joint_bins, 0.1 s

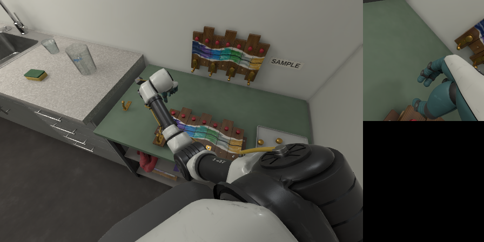R joints 29 -2 79 -25 -78 38, 582 -277 101, 0 0 -100, 78 -62 0, 30, tips 15 24 124, 24 70 126, 6 70 125, -10 41 66, -21 39 59. Torso joints 441. Base. Head -31 54. Camera 55 -41 685, 50 -31 -81, -52 -85 0

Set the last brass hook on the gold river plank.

138 125 108 116 124 154 81 128 128 128 128 128 128 128 128 128 128 128 128 128 128 128 128 128 128 128 128 128
